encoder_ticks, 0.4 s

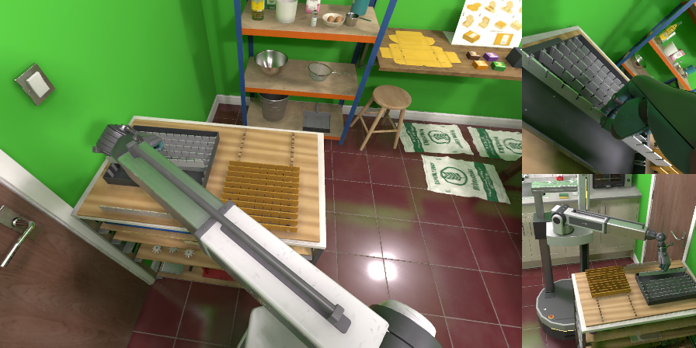R joints -61 89 260 -32 -71 59, 520 663 987, -1 -5 -100, 99 12 -1, 0, tips 15 41 122, 23 53 121, 6 53 123, -8 28 65, -17 31 58. Torso joints 698. Base. Head 10 53. Camera 26 187 1669, 59 11 -80, 18 -98 0
1359,3065,260,1684,1240,2715,0,15,41,122,23,53,121,6,53,123,-8,28,65,-17,31,58,698,0,0,2048,2167,2656

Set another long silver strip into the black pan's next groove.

1358,3059,258,1678,1248,2729,0,16,56,115,22,47,119,6,45,119,-8,29,64,-16,31,58,698,0,0,2048,2167,2656
